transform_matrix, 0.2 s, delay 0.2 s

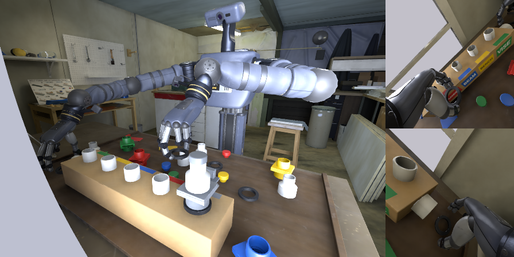R 741 -298 43, 2 0 -100, 99 17 2, 77, tips 15 1 124, 24 93 126, 6 93 125, -10 41 66, -21 39 60. L 634 94 134, 1 0 -100, -98 18 -1, 48, tips 15 -12 124, 23 -74 125, 6 -75 125, -10 -42 58, -22 -41 52. Base. Camera 972 344 321, -82 -49 -29, -51 86 0
right matrix: -0.171 0.985 0.022 0.741 0.985 0.171 0.003 -0.298 -0.001 0.022 -1.000 0.043; gripper: 0.077; thumb: 0.015 0.001 0.124; index: 0.024 0.093 0.126; middle: 0.006 0.093 0.125; ring: -0.010 0.041 0.066; little: -0.021 0.039 0.060
left matrix: -0.178 -0.984 0.011 0.634 -0.984 0.178 0.001 0.094 -0.003 -0.011 -1.000 0.134; gripper: 0.048; thumb: 0.015 -0.012 0.124; index: 0.023 -0.074 0.125; middle: 0.006 -0.075 0.125; ring: -0.010 -0.042 0.058; little: -0.022 -0.041 0.052
base: 0.000 0.000 0.000

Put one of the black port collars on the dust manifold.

right matrix: -0.171 0.985 0.021 0.741 0.985 0.171 0.004 -0.298 0.000 0.022 -1.000 0.043; middle: 0.007 0.092 0.125; little: -0.021 0.039 0.059
left matrix: -0.177 -0.984 0.021 0.712 -0.984 0.177 -0.001 0.040 -0.003 -0.021 -1.000 0.144; gripper: 0.033; thumb: 0.015 -0.020 0.124; index: 0.023 -0.071 0.124; middle: 0.006 -0.071 0.124; ring: -0.011 -0.042 0.058; little: -0.021 -0.040 0.053
